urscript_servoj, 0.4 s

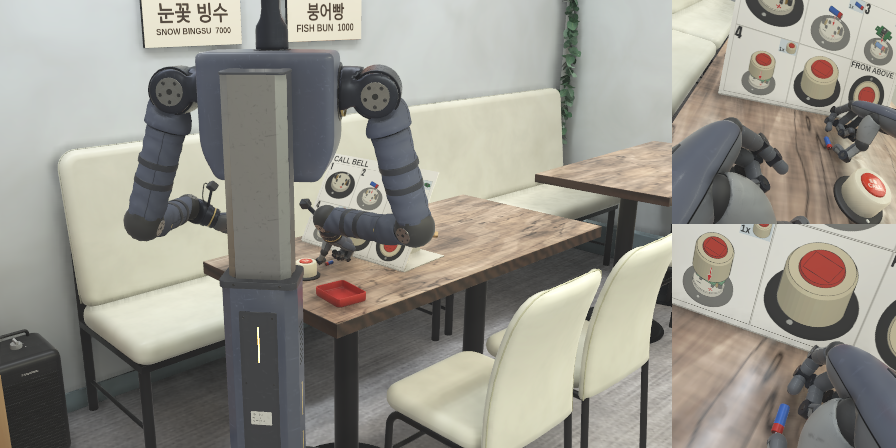R joints 5 18 -51 97 -25 -66 107, 448 -65 10, 26 34 -91, 80 -60 0, 23, tips 17 20 107, 16 73 108, 6 43 74, -10 40 65, -22 40 58. L joints -2 19 -3 88 81 -71 -18, 405 131 79, -36 -74 -57, -90 43 1, 27, tips 15 -18 124, 15 -76 126, 6 -44 74, -10 -40 66, -21 -39 60. Torso joints 779. Base. Camera -1525 -337 713, 95 12 -28, 13 -99 -1
servoj([0.0822, 0.3196, -0.8954, 1.6934, -0.4402, -1.1469, 1.8700]) # right
rq_move(193) # right
set_thumb([0.017, 0.020, 0.107]) # right
set_index([0.016, 0.073, 0.108]) # right
set_middle([0.006, 0.043, 0.074]) # right
set_ring([-0.010, 0.040, 0.065]) # right
set_little([-0.022, 0.040, 0.058]) # right
servoj([-0.0428, 0.3301, -0.0472, 1.5378, 1.4223, -1.2384, -0.3203]) # left
rq_move(184) # left
set_thumb([0.015, -0.018, 0.124]) # left
set_index([0.015, -0.076, 0.126]) # left
set_middle([0.006, -0.044, 0.074]) # left
set_ring([-0.010, -0.040, 0.066]) # left
set_little([-0.021, -0.039, 0.060]) # left
set_torso([0.779])
set_base([0.000, 0.000, 0.0000])

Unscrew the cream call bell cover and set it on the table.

servoj([0.1057, 0.3234, -0.9094, 1.8985, -0.3874, -1.3808, 1.7382]) # right
rq_move(141) # right
set_thumb([0.016, 0.006, 0.122]) # right
set_index([0.015, 0.092, 0.126]) # right
set_ring([-0.010, 0.040, 0.066]) # right
set_little([-0.021, 0.039, 0.060]) # right
servoj([-0.0432, 0.3310, -0.0466, 1.5408, 1.4227, -1.2393, -0.3176]) # left
rq_move(182) # left
set_little([-0.021, -0.038, 0.059]) # left
set_torso([0.778])
set_base([0.000, 0.000, -0.0006])
